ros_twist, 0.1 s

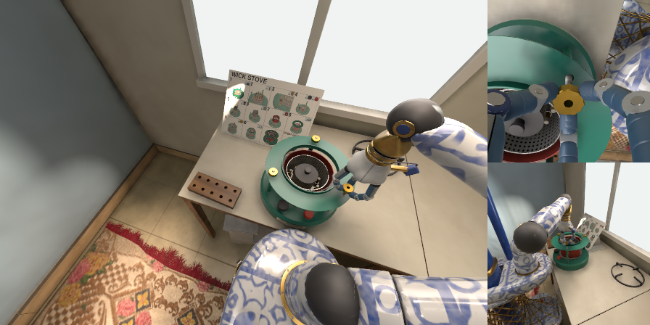R 351 -35 1035, -2 -2 -100, -93 36 2, 23, tips 0 -19 146, 17 10 146, -17 9 146. Base. Camera 35 173 1513, 53 18 -83, 32 -95 -1

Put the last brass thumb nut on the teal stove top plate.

twist: {linear: {x: 0.004, y: 0.005, z: -0.012}, angular: {x: 0.00, y: 0.00, z: 0.00}}
gripper: {position: 0.008}
thumb: {thumb_x: 0.000, thumb_y: 0.000, thumb_z: 0.000}
index: {index_x: 0.000, index_y: 0.000, index_z: 0.000}
middle: {middle_x: 0.000, middle_y: 0.000, middle_z: 0.000}
cmd_vel: {linear: {x: 0.000, y: 0.000}, angular: {z: 0.00}}
